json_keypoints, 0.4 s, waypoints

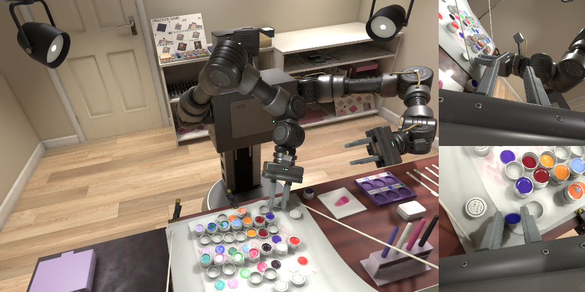R 531 -92 22, 49 -37 -79, -30 -92 24, 27. L 542 125 156, -3 -100 0, -71 2 71, 38. Base. Camera 1029 -355 623, -81 17 -57, 26 96 -8
{"right": {"points": [472.7, -48.4, 116.7, 538.3, -70.5, 15.9, 524.3, -113.9, 27.3]}, "left": {"points": [545.2, 245.1, 156.7, 521.1, 125.7, 177.1, 562.4, 124.5, 135.9]}, "base": [0.0, 0.0, 0.000]}

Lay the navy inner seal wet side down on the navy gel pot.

{"right": {"points": [474.8, -48.7, 119.1, 539.9, -72.3, 18.7, 526.9, -112.9, 29.4]}, "left": {"points": [545.2, 244.9, 156.6, 521.0, 125.6, 177.0, 562.3, 124.4, 135.8]}}
